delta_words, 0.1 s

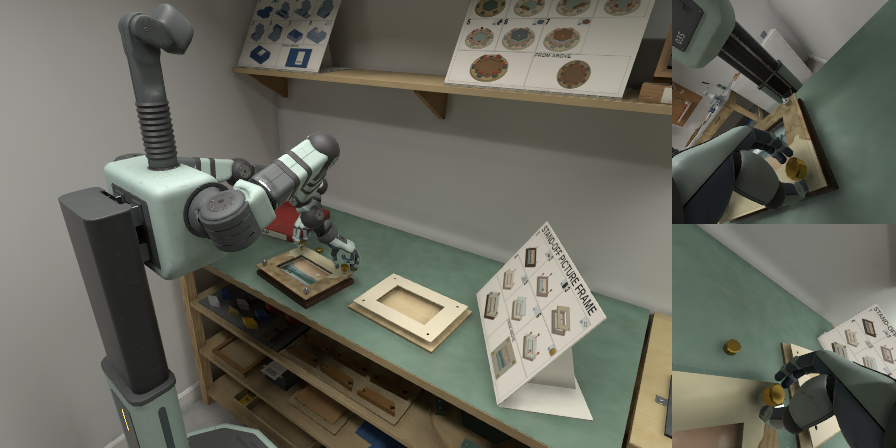R 24 688 1129, 0 100 0, 100 0 6, 33, tips 12 16 104, 20 61 105, 5 62 105, -8 34 55. L -120 686 1286, 0 100 0, 44 0 90, 33, tips 13 -16 104, 20 -62 105, 6 -63 105, -9 -34 55. Base. Camera 1617, 0 43 90, 100 1 0

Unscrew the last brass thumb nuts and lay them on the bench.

R left 1 near 1 close 8t500504500i500496500m500495500r500500500 L left 1 away 1 close 9t500496500i500505500m500505500r500500500 B500500500
